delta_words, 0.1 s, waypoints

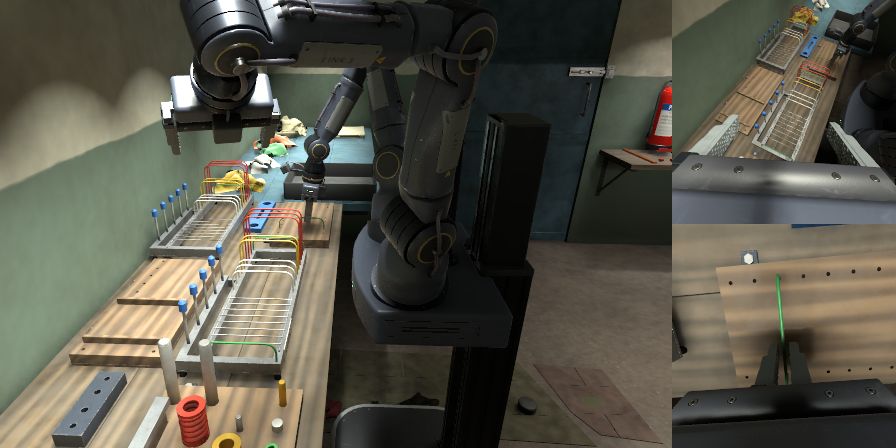R -87 527 1281, -14 99 0, 4 0 100, 13. L -158 137 610, -25 64 72, 94 0 33, 110. Base. Camera 1445, 0 39 92, 100 0 0

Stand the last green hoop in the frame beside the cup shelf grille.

R up 1 tipaway 0 close 13 L right 0 tipaway 0 B500500500
